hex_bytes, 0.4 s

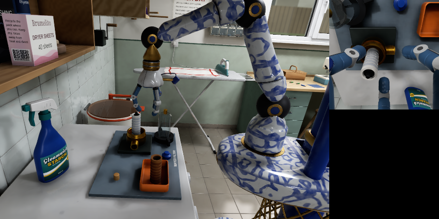R -39 305 739, 0 100 -1, -49 -1 -87, 58, tips 0 -37 147, 32 18 147, -32 18 147. Base. Camera 500, 2 38 92, 100 -6 0

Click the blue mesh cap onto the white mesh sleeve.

B428219FF8127F7801976800800800800800800800800800800800800
